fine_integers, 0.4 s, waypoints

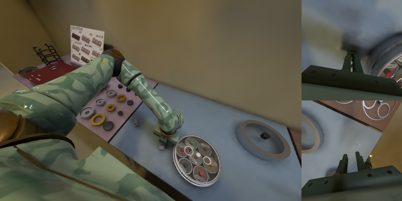R 344 -402 182, -1 0 -100, -82 -57 1, 25. L 340 81 21, 0 1 -100, -1 -100 -1, 7. Base. Camera 128 40 552, 59 34 -73, 50 -87 0
34448,-40207,18188,27836,-14470,-72,2451,33959,8083,2138,-31319,110,-27,681,0,0,0

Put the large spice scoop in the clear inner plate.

34447,-40204,18189,27846,-14482,-55,2451,34022,7668,11161,-31320,117,-49,0,8,5,5
